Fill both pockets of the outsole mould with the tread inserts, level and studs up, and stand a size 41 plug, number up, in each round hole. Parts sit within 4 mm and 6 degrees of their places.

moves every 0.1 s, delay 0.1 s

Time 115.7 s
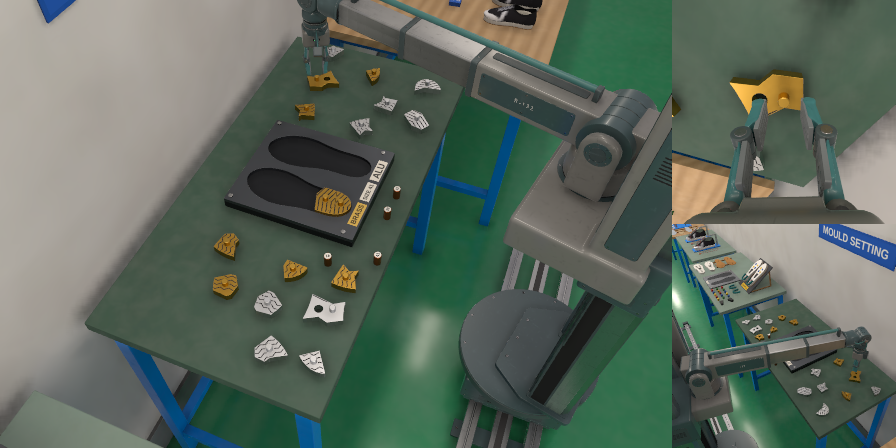C552 R483778602500600500401500487033e502720585

R500522502
R500514500500500500500
hold
hold
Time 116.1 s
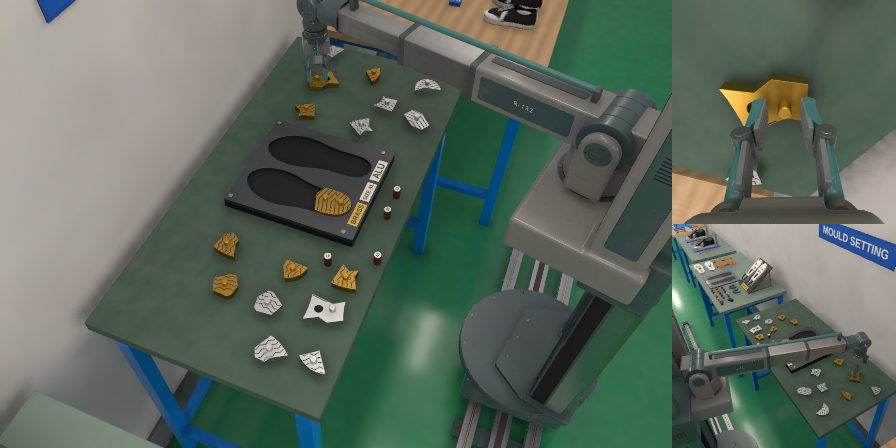C552 R483785603500600500401500487033e502727586

hold
hold
R500500500500500500467
hold
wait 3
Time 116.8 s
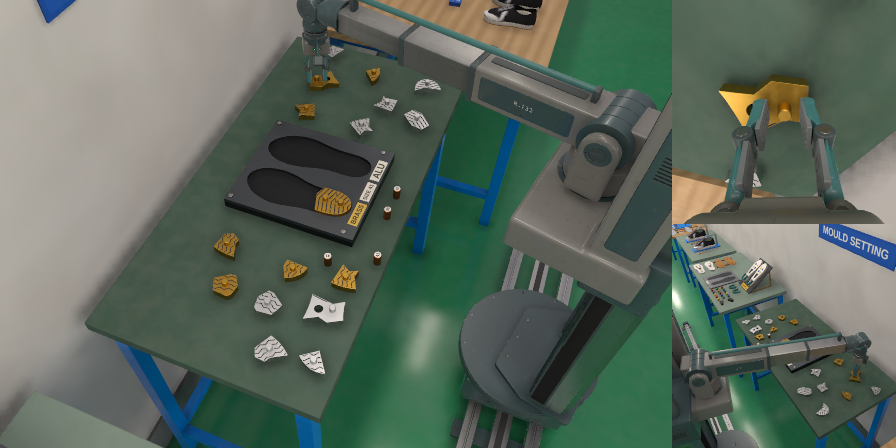C552 R483785602500600500401500487026e502727586

hold
hold
hold
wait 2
R500486500
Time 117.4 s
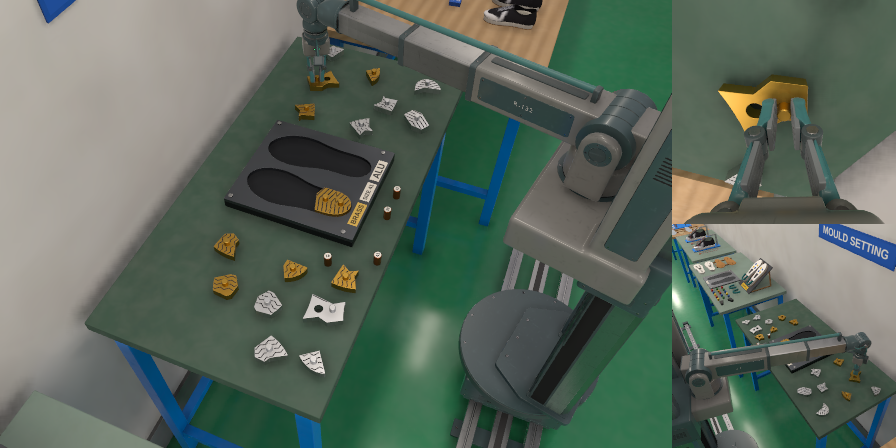C552 R483785602500600500401500487013e502727586

R500472498500501500500
R500460488500507500500
R500455473500515500500
R499459453500527500500
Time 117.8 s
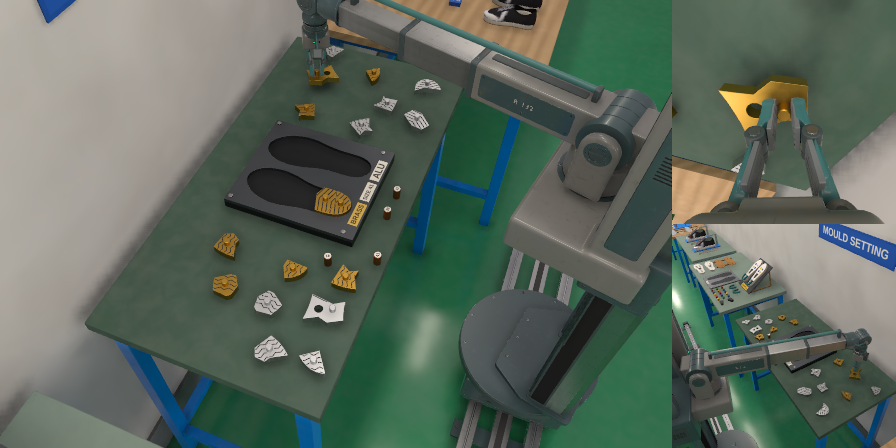C552 R483778601499600500400499491013e502722586

R499466436500538499500
R499476423500546499500
R499485415500550500500
R499492411500552500500
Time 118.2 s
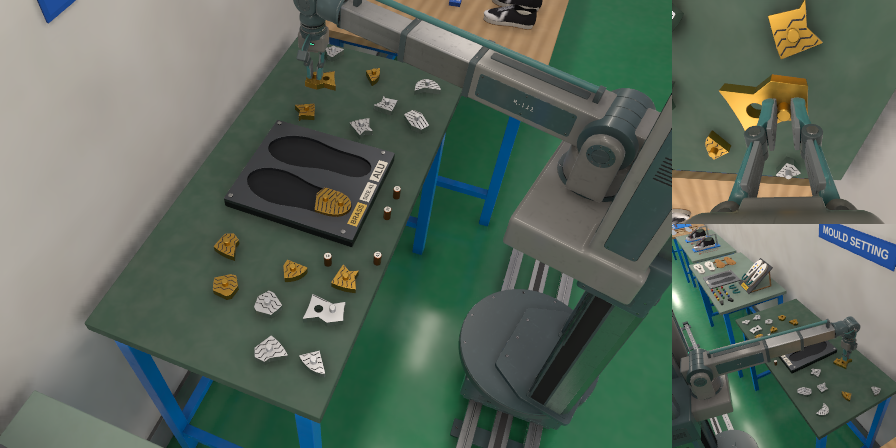C552 R482768581500600500405500530013e503713570

R499495410500554500500
R499497410500554500500
R499498410499554500500
R499499410499554500500
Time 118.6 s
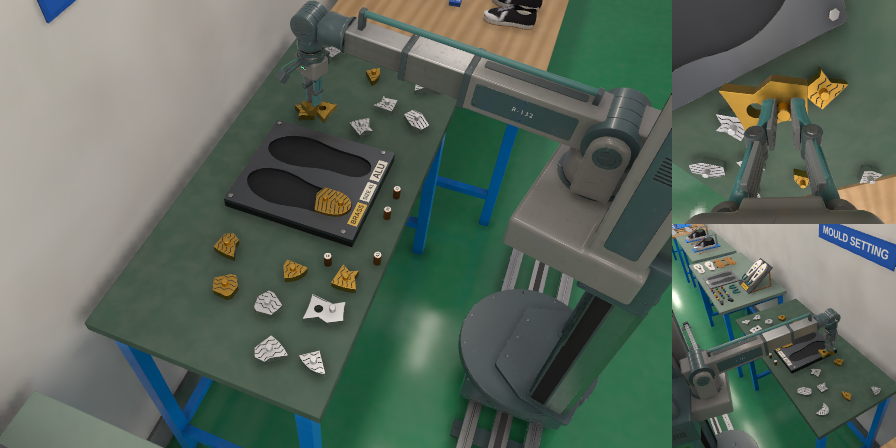C552 R481767553500600501437499577013e504711545

R499499410499554500500
R499499410499555500500
R499500410499554500500
R499502412499553500500
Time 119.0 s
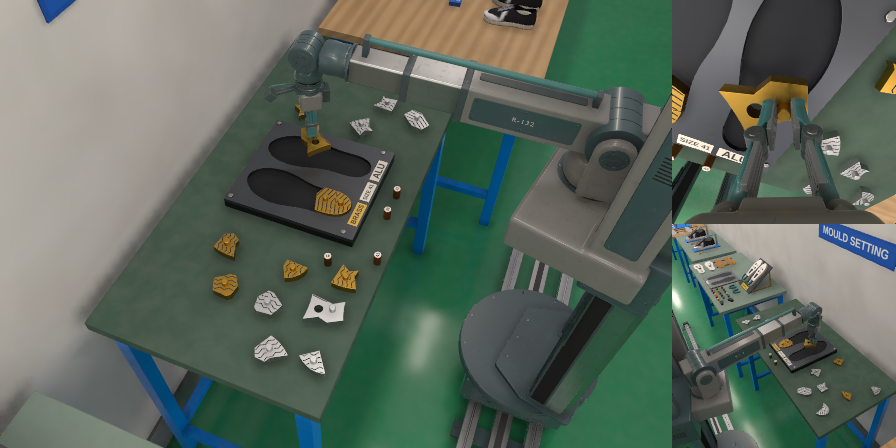C552 R481767525500600501490499599013e504711520

R499506417499550500500
R499509429499543500500
R500510445499534500500
R500507465499522500500
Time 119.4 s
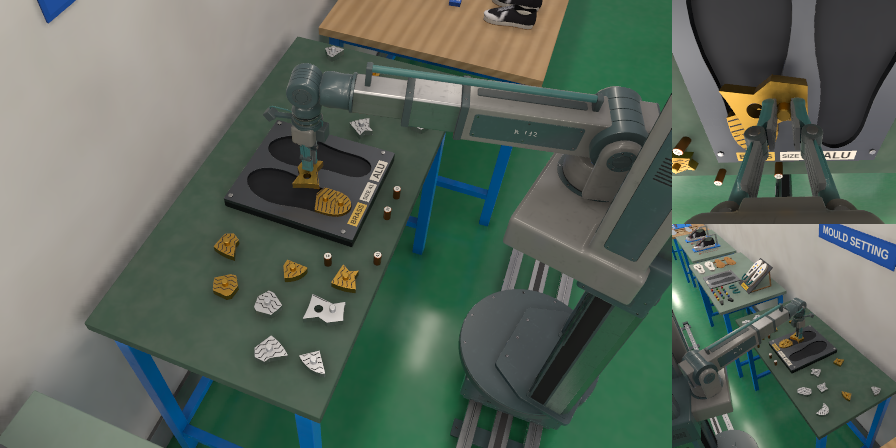C552 R480769500500600501541499591013e505713497

hold
hold
hold
hold
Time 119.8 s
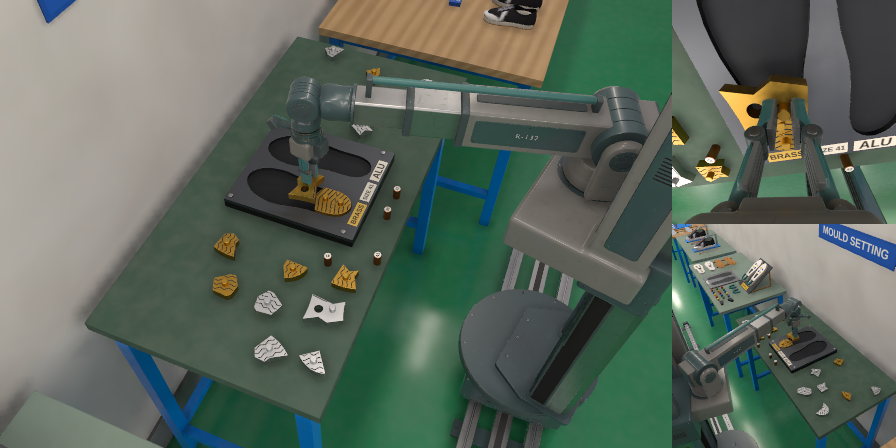C552 R480771493500600500553500585013e505715490

hold
R500505500499501501500
R501512500499502502500
R501517500
R501517500
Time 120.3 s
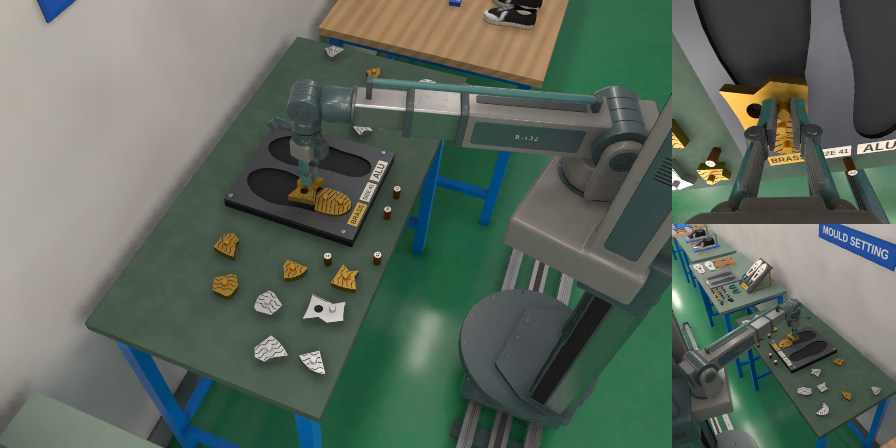C552 R480773493499600499554501584013e505716491

R500516500499500501500
R500515500
R501511500
hold
